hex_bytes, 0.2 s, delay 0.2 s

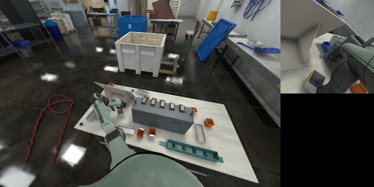R -207 747 549, 10 99 4, 91 -10 40, 78, tips 19 8 149, 31 104 150, 8 105 150, -13 49 80. Base. Head 15 45. Camera 883, 0 71 71, 100 0 0

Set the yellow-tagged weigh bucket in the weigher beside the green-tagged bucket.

80380A8197FC7F8807532800800800800800800800800800800800800800800800800800
